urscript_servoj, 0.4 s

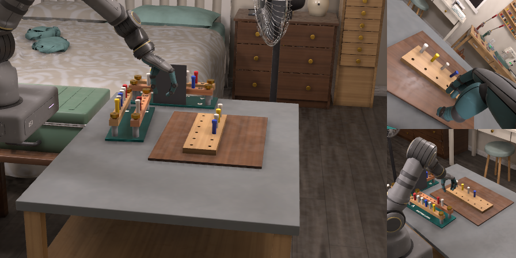R joints 17 32 52 113 -81 44 97, 494 170 126, -1 0 -100, 98 -18 -1, 29, tips 13 18 105, 17 59 106, 3 60 105. Torso joints 515. Base. Camera 834 -1588 662, -13 93 -34, 99 15 2
servoj([0.2892, 0.5560, 0.9070, 1.9656, -1.4210, 0.7753, 1.6928])
rq_move(164)
set_thumb([0.013, 0.018, 0.105])
set_index([0.017, 0.059, 0.106])
set_middle([0.003, 0.060, 0.105])
set_torso([0.515])
set_base([0.000, 0.000, 0.0000])

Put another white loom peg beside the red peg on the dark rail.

servoj([0.1816, 0.9225, 0.8288, 1.4683, -1.4572, 0.7991, 1.3714])
rq_move(166)
set_thumb([0.013, 0.019, 0.104])
set_base([0.000, 0.000, 0.0001])
